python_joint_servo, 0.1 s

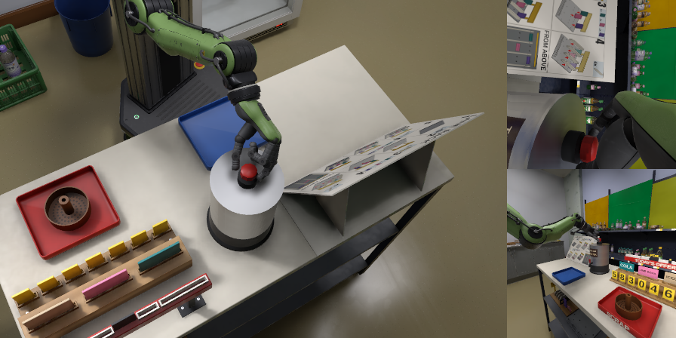R joints 29 27 85 -61 -35, 650 -453 1111, 22 -73 -64, 96 28 0, 23, tips 15 20 125, 16 73 126, 6 43 74, -10 41 65. Torso joints 863. Base. Camera 918 -890 2058, -24 41 -88, 76 64 9
arm.servo_j([0.502, 0.473, 1.482, -1.057, -0.618])
arm.gripper.move(0.023)
arm.move_thumb(0.015, 0.020, 0.125)
arm.move_index(0.016, 0.073, 0.126)
arm.move_middle(0.006, 0.043, 0.074)
arm.move_ring(-0.010, 0.041, 0.065)
torso.move(0.863)
base.move(0.000, 0.000, 0.000)

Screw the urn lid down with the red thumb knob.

arm.servo_j([0.503, 0.473, 1.482, -1.059, -0.615])
arm.gripper.move(0.021)
arm.move_thumb(0.015, 0.022, 0.125)
arm.move_index(0.016, 0.071, 0.126)
arm.move_ring(-0.010, 0.041, 0.066)
